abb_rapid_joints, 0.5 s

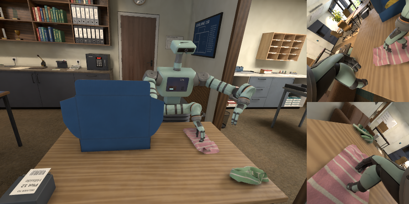R joints 65 14 -60 88 52 -106 105, 521 63 16, 1 0 -100, 100 6 1, 44, tips 13 11 105, 18 68 106, 4 67 106. L joints 62 58 -31 91 105 -87 17, 590 228 173, 0 0 -100, -71 70 0, 34, tips 13 -16 105, 18 -63 105, 4 -63 105. Torso joints 210. Base. Camera 1302 -373 566, -93 14 -35, 13 99 5
T_ROB_R: MoveAbsJ [65.0,13.7,-59.7,88.2,52.0,-105.8,104.8], vmax, fine, tool0;
T_ROB_R: g_MoveTo 43.7;
T_ROB_R: Set_thumb [12.6,11.0,104.5];
T_ROB_R: Set_index [17.7,67.6,105.5];
T_ROB_R: Set_middle [3.7,67.1,105.7];
T_ROB_L: MoveAbsJ [61.7,58.3,-30.9,90.9,105.1,-86.6,16.9], vmax, fine, tool0;
T_ROB_L: g_MoveTo 34.0;
T_ROB_L: Set_thumb [12.6,-16.1,104.5];
T_ROB_L: Set_index [17.9,-62.6,105.3];
T_ROB_L: Set_middle [3.5,-62.7,105.3];
Set_torso [210.3];
Set_base [0.0,0.0,0.0];

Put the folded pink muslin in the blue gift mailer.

T_ROB_R: MoveAbsJ [64.6,13.5,-60.3,87.4,51.0,-104.5,104.4], vmax, fine, tool0;
T_ROB_R: g_MoveTo 44.0;
T_ROB_R: Set_thumb [12.7,10.9,104.5];
T_ROB_R: Set_index [17.6,68.0,105.5];
T_ROB_R: Set_middle [3.7,67.2,105.6];
T_ROB_L: MoveAbsJ [61.8,58.2,-30.9,90.7,105.1,-86.6,16.8], vmax, fine, tool0;
T_ROB_L: g_MoveTo 34.2;
T_ROB_L: Set_thumb [12.7,-15.8,104.5];
T_ROB_L: Set_index [17.9,-62.7,105.3];
T_ROB_L: Set_middle [3.6,-62.8,105.2];
Set_base [0.0,-0.1,0.0];
